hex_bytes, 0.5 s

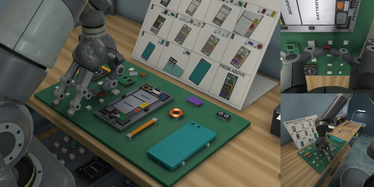R -126 661 1004, 0 100 0, -75 0 -66, 13, tips 0 -20 158, 30 115 165, 0 16 160, -30 118 162. Base. Camera 692, -1 55 83, 100 2 0

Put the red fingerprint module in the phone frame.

B5175D71D80B8037A9EFF800800800800800800800800800800800800800800800
